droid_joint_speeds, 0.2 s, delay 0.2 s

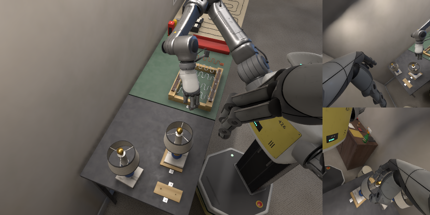R joints 131 99 -123 129 -45 52 135, 378 -213 1177, 1 -2 -100, 18 98 -2, 48, tips 13 18 134, 26 83 135, 7 83 136, -11 43 71. L joints 143 56 -62 50 119 -114 6, 484 201 1666, 0 1 -100, -70 71 0, 104, tips 9 10 133, 25 -112 135, 6 -113 135, -11 -113 131. Torso joints 731. Base. Camera 666 278 1915, -17 -55 -82, -95 32 -1

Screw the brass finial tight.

[0.00, 0.03, 0.01, 0.01, 0.00, 0.03, 0.00, 0.54, 0.000, 0.000, 0.000, 0.000, 0.000, 0.000, 0.000, 0.000, 0.000, 0.000, 0.000, 0.000, 0.00, 0.00, 0.00, 0.01, 0.00, 0.00, 0.01, 0.00, 0.000, 0.000, 0.000, 0.000, 0.000, 0.000, 0.000, 0.000, 0.000, 0.000, 0.000, 0.000, 0.000, 0.000, 0.000, 0.00]
